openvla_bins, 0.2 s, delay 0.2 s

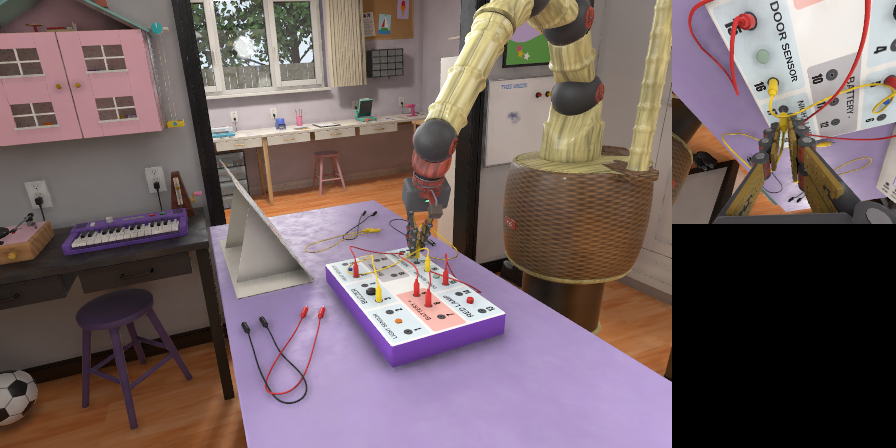R 193 47 992, 0 76 65, -100 7 -7, 10. Base. Camera 490, -6 -94 -34

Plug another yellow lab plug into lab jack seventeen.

128 128 129 128 128 128 0 128 128 128
